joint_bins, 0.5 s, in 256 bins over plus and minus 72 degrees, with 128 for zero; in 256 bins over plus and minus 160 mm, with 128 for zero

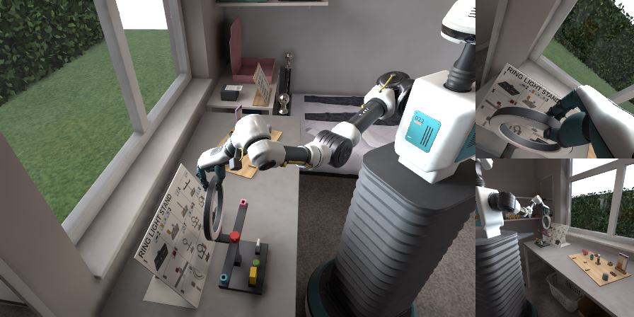R joints 70 -15 49 -36 -89 42, 691 -156 403, 6 -4 -100, 78 -62 8, 15, tips 15 31 127, 26 61 128, 6 62 129, -9 41 58, -21 39 53. Torso joints 451. Base. Camera 866 454 1002, -31 -72 -63, -90 42 -4

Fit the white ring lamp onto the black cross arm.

130 128 128 128 126 127 1 128 128 128 128 127 128 128 128 128 128 129 127 128 129 127 128 128 128 128
